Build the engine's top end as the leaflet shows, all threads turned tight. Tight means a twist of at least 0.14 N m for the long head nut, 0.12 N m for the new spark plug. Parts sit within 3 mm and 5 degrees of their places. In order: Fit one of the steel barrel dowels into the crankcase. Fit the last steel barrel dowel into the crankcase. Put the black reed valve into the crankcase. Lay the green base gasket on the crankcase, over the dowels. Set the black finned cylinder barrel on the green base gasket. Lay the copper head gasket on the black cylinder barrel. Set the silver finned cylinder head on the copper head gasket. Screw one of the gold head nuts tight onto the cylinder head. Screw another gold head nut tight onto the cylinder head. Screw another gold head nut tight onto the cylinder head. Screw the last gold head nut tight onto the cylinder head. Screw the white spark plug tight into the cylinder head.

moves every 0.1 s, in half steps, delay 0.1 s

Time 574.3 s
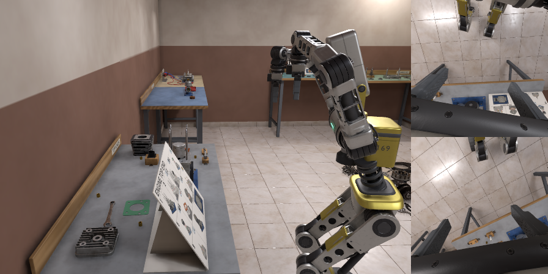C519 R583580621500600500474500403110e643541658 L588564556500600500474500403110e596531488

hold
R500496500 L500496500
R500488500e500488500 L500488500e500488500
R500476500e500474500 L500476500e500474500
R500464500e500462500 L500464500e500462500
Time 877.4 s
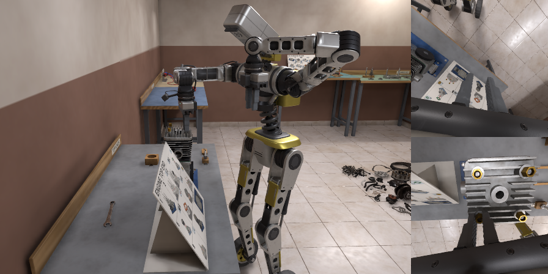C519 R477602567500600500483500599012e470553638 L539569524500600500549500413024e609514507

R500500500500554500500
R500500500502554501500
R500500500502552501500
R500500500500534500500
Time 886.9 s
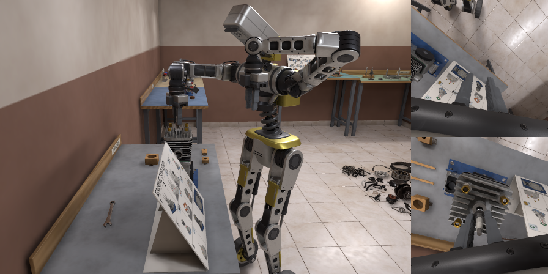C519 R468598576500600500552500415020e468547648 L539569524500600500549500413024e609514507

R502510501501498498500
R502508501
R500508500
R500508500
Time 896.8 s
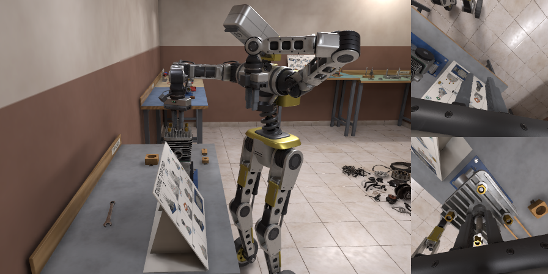C519 R468602576500600500416500554020e468548648 L539569524500600500549500413024e609514507

R501502503501620498500
R501502503500620500500
R502502501500618500500
R502502501500618500500e501490503
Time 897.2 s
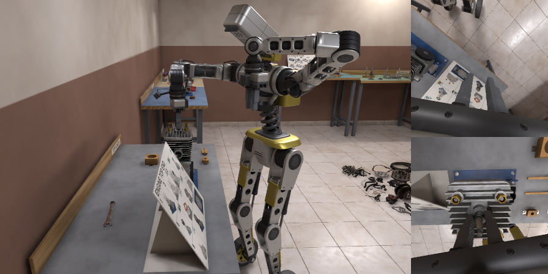C519 R468602576500600500487500599020e468548648 L539569524500600500549500413024e609514507

R502502501500620500500
R502502501501620498500
R502502501500620500500
R502502501500600500500
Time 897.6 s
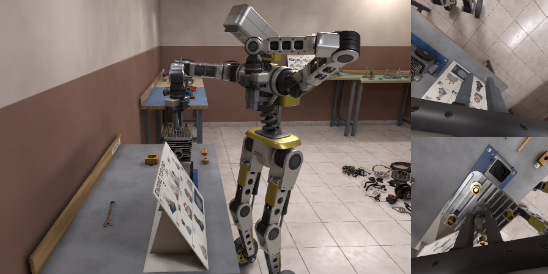C519 R468602576500600500568500574020e468546648 L539569524500600500549500413024e609514507

R502502501500556500500
hold
hold
R500500500500500500500
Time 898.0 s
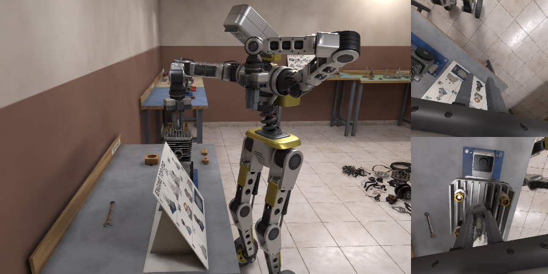C519 R468602576500600500594500535020e468545648 L539569524500600500549500413024e609514507

hold
hold
hold
R500500500500500500512
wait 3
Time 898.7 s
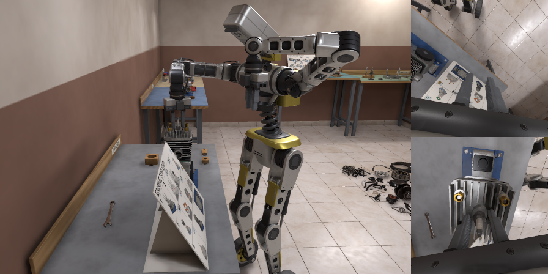C519 R468602576500600500594500534032e468546648 L539569524500600500549500413024e609514507

R500500500500498500500
R500500500500468500500
R500500500500422500500
R500500500500392500500
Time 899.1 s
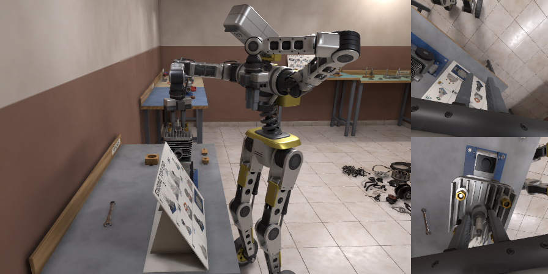C519 R468602576500600500587500550032e468546648 L539569524500600500549500413024e609514507

R500502500500382500500
R500502500500380500500
R500500500500380500500
R500500500500382500500
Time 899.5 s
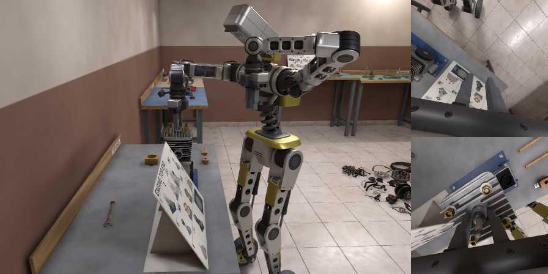C519 R468602576500600500519500598032e468547648 L539569524500600500549500413024e609514507

R500500500500382500500
R500500500500380500500
R500500500500380500500
R500500500500380500500
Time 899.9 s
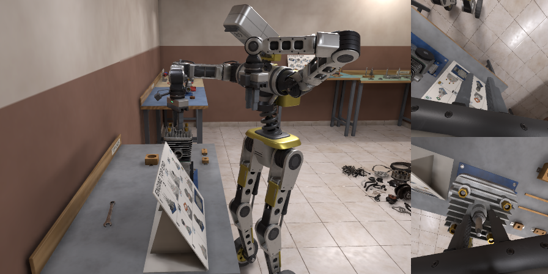C519 R468602576500600500437500578032e467548648 L539569524500600500549500413024e609514507

R500500500500382500500
R500500500500382500500
R500500500500380500500
R500500500500380500500
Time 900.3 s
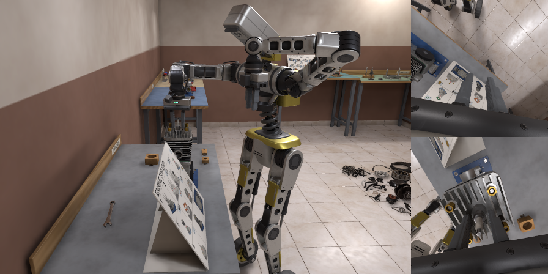C519 R468602576500600500400500503032e467549648 L539569524500600500549500413024e609514507

R500500500500380500500
R500500500500380500500
R500500500500380500500
R500500500500382500500
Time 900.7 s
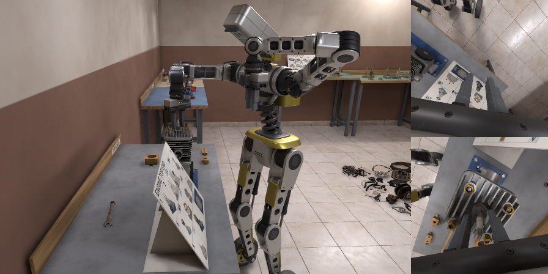C519 R468602576500600500434500425032e467550648 L539569524500600500549500413024e609514507

R500500500500382500500e500498500
R500500500500380500500
R500500500500380500500
R500500500500380500500
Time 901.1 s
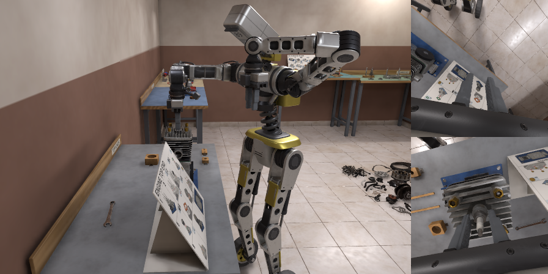C519 R468602576500600500515500401032e467550648 L539569524500600500549500413024e609514507

R500500500500382500500
R500500500500412500500
R500500500500458500483
hold
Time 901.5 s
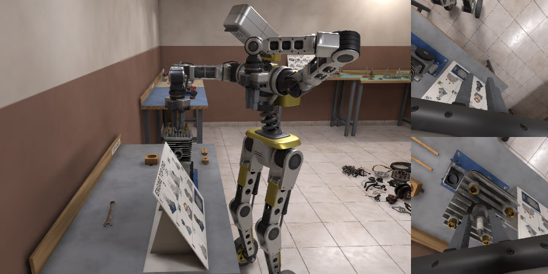C519 R468602576500600500576500435032e467551648 L539569524500600500549500413024e609514507

hold
hold
R500500500
R500500500500530500493
R500500500500576500504
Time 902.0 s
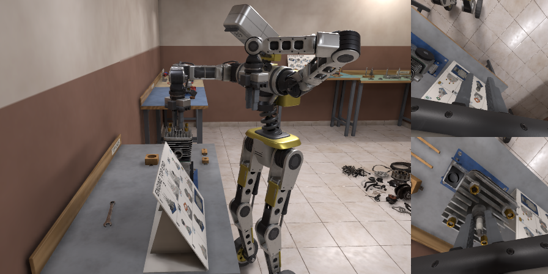C519 R468602576500600500576500435020e467551648 L539569524500600500549500413024e609514507

R500500500500608500500
R499500502500618500500
R499500502500620500500e500494500
R499500502501620498500
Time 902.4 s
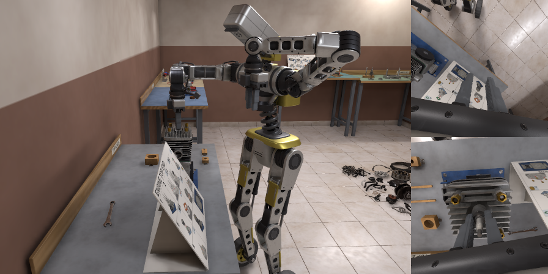C519 R468602576500600499509500400020e467551648 L539569524500600500549500413024e609514507

R499500502501620498500
R499500502500620500500
R499500502500620500500
R499500502500620500500
